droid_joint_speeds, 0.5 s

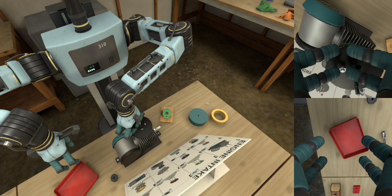R joints 127 66 -117 118 106 -89 49, 411 -264 216, 0 1 -100, 100 0 0, 54, tips 18 -35 131, 19 35 131, -19 34 131, -19 -35 131. L joints 104 12 -98 92 103 -85 16, 428 -25 178, 0 0 -100, -46 89 0, 7, tips 19 12 109, 19 -12 109, -19 -12 109, -19 12 109. Torso joints 654. Base. Camera 706 -87 723, -54 28 -79, 54 84 -7

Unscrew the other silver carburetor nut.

[0.00, 0.00, 0.00, 0.00, 0.00, 0.00, 0.00, 0.52, 0.000, 0.000, 0.000, 0.000, 0.000, 0.000, 0.000, 0.000, 0.000, 0.000, 0.000, 0.000, 0.02, -0.05, -0.03, -0.07, 0.03, 0.02, 0.68, 1.00, 0.000, -0.009, 0.000, 0.000, 0.007, 0.000, 0.000, 0.007, 0.000, 0.000, -0.009, 0.000, 0.000, 0.000, 0.000, 0.000]
